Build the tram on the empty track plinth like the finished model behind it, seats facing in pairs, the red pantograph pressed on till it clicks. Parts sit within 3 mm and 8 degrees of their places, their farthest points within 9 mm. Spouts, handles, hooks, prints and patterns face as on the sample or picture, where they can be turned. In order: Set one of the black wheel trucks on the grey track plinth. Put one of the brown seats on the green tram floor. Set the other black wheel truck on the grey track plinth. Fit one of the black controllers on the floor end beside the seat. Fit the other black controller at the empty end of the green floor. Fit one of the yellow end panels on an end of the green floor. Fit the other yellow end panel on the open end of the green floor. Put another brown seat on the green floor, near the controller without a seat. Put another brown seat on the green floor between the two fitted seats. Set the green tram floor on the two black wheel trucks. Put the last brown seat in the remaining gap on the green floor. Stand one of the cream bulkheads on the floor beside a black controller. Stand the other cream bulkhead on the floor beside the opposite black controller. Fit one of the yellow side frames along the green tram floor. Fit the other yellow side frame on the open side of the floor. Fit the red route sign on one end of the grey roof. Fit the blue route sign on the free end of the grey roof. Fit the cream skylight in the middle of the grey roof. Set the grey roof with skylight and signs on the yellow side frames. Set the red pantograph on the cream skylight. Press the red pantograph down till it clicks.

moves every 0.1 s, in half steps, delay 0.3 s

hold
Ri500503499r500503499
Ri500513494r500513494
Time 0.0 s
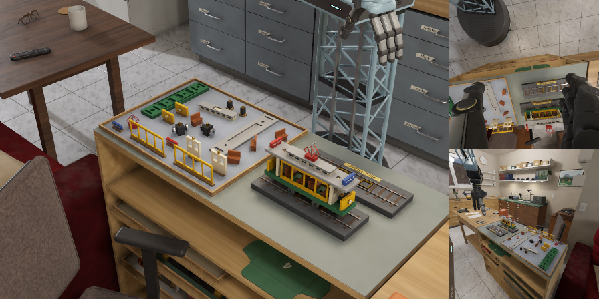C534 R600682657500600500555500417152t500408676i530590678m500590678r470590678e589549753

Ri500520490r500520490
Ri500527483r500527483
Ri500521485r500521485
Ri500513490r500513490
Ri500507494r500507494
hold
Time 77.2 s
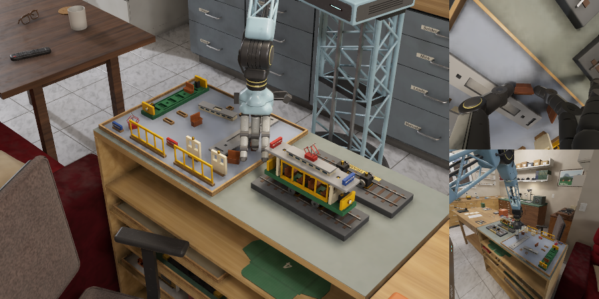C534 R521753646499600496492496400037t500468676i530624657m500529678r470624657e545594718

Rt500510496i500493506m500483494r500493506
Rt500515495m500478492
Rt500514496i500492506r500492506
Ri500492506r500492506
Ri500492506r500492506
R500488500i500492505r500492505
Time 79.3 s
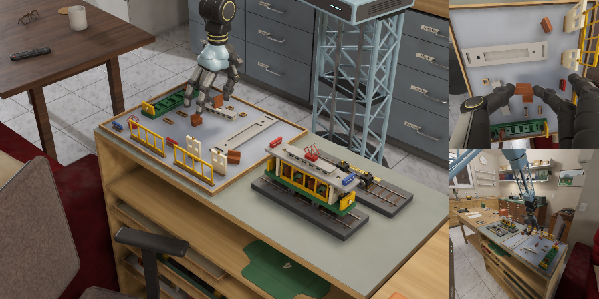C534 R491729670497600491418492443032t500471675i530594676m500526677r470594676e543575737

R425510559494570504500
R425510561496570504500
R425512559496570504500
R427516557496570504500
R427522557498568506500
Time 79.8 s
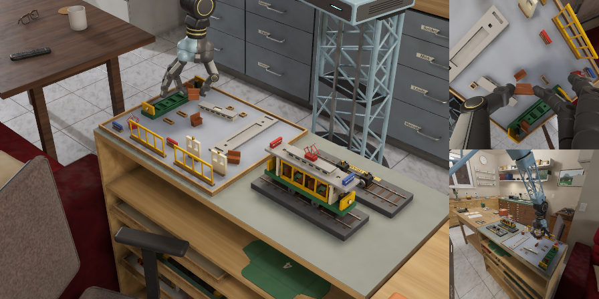C534 R472731686490599489401490503032t500471675i530594676m500526677r470594676e540576739

R427528557498564506500
R437538549498548506500
R450546539500528504500
R468546526
R484536514500502502500
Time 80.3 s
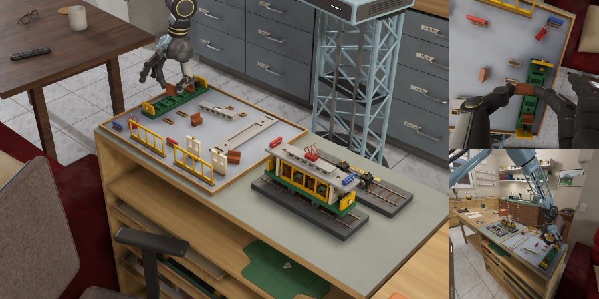C534 R455735700482598494418489556032t500471675i530594676m500526677r470594676e538582733

R494524504
R500514502
R500508500
hold
hold
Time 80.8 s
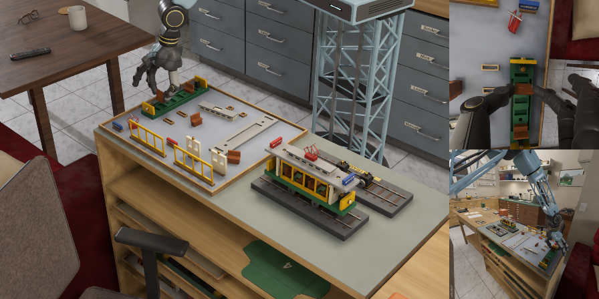C534 R445746708479598497430488570032t500471675i530594676m500526677r470594676e531590731

hold
hold
R500504500
R502506498502500498500
R502508498
R502508498502500498500
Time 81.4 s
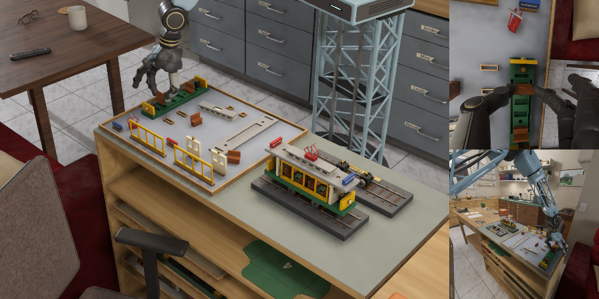C534 R445747708479598497430487570032t500471675i530594676m500526677r470594676e530590731

R504510502502500496500
R504510500502500494500
R500508498506500486500
R494506496508500478500
R490508498508500478500
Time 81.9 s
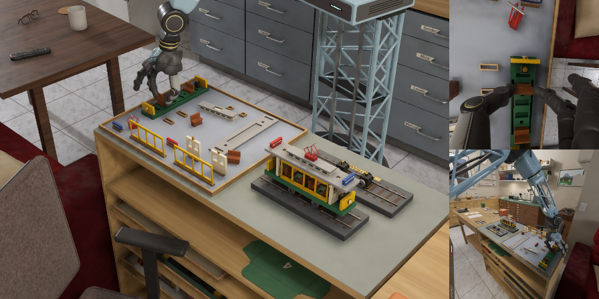C534 R446749707482598498429488570032t500471675i530594676m500526677r470594676e530592730

R492512500506500482500
R494512500506500486500
R496510500504500490500
hold
hold
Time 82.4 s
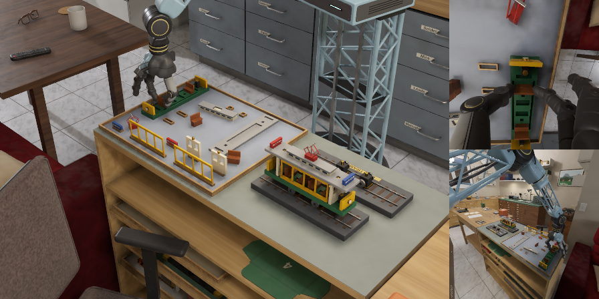C534 R445751707497600504428495569032t500471675i530594676m500526677r470594676e525599728

hold
R500502500t500512496m500481494
Rt500505499m500491498
Rt500499500m500499500
Rm500501500
hold
R500500500t500499500
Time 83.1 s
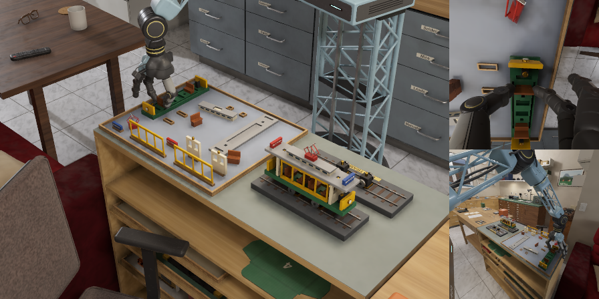C534 R445752707500600505428496569034t500470675i530594676m500527678r470594676e523602728

R500496500t500498500i500504498m500502500r500504498
R500488500t500494500i500509496m500506500r500509496
R500470500t500490500i500519490m500511500r500519490
R502452498500498500500t500489500i500517490m500512500r500517490
R514434488500492500500i500515490m500508500r500515490
R530426476500484500500i500512492r500511492
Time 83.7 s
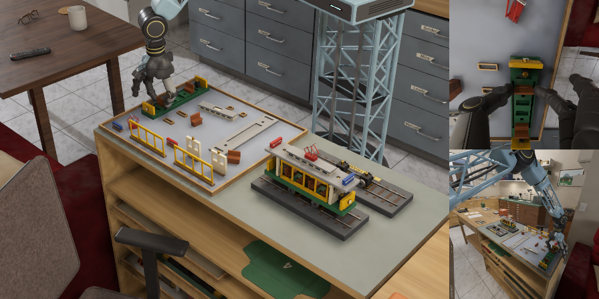C534 R445751707500600505428496569040t500467676i530598674m500530678r470598674e524601728

R542444468500462500500i500509494r500509494
R544472466498442500500i500506495r500506495
R542494466498430500500
R542500466498428500500i500503498r500502498
R544502466498428500500i500504496
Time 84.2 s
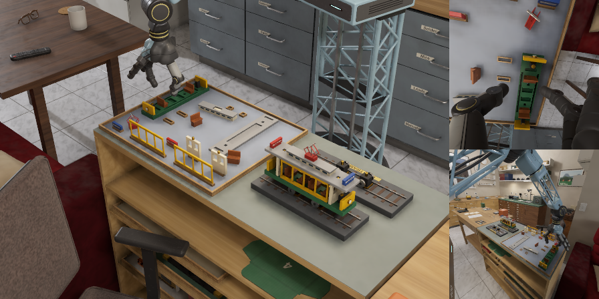C534 R450736703499600505419496559061t500457675i530622659m500542678r470621660e531590730

R544504466498428500500i500502498
R542508468498430500500i500501499
R542510466498430500500
R542512468498430498500
R538514470498434498500
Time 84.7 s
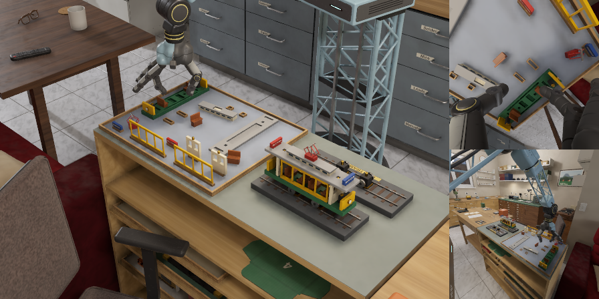C534 R459736695496600502400496506062t500456675i530624657m500542678r470624657e533585734

R534520472498446498500
R532524474498458500500
R524528482498476500500
R514524490
R506520496
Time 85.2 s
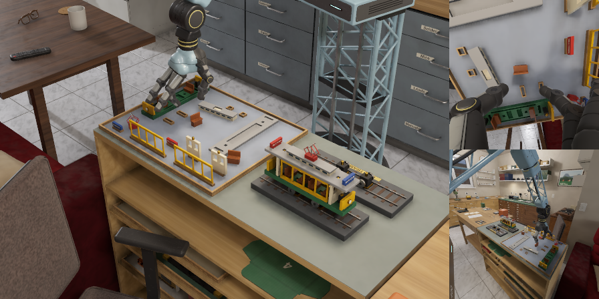C534 R471740686496600498417496444062t500456675i530625657m500542678r470624657e531584737

R502512498
hold
R500500500
hold
hold
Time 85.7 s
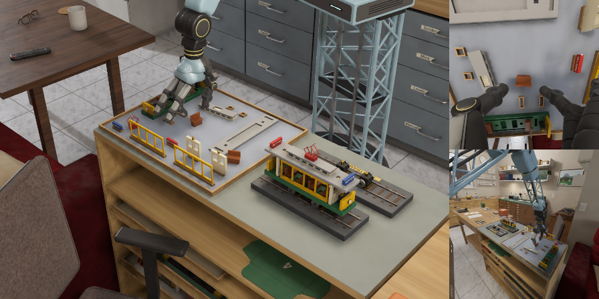C534 R474745683497600497424496436062t500456675i530625657m500542678r470624657e529587735

R500508502t500503500m500497500
R500516502500500498500t500505500m500496500
R500522500m500496500
R500524500t500505500m500496500
R500524500t500504500m500496500
R500520500t500505500m500496500
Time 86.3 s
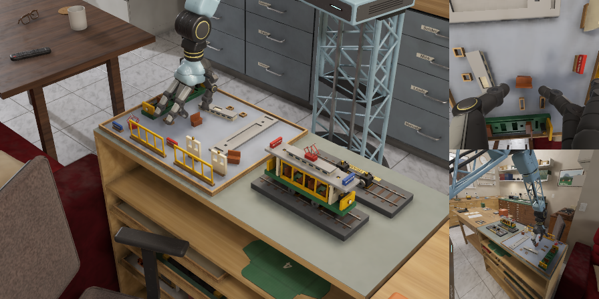C534 R474747683497600497423496436056t500459676i530625657m500539678r470624657e529588735

R500514500t500504500m500496500
R500510500t500505500m500496500
R500506500t500504500m500496500
Rt500504500m500496500
Rt500504500m500496500
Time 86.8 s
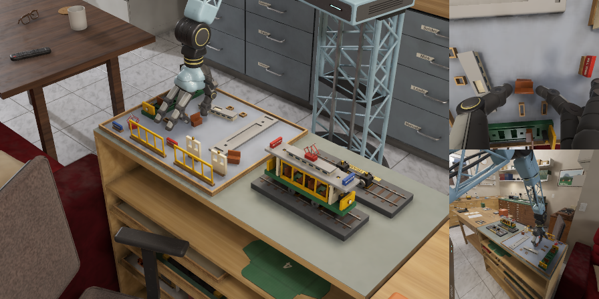C534 R474752683497600497423496436045t500465676i530625657m500533678r470624657e527592734

Rt500504500m500496500
Rt500504500m500496500
Rt500504499i500498502m500493498r500499502
Rt500509497i500493506m500485495r500494505
Rt500513495i500493506m500478492r500493506
Ri500492506r500490508
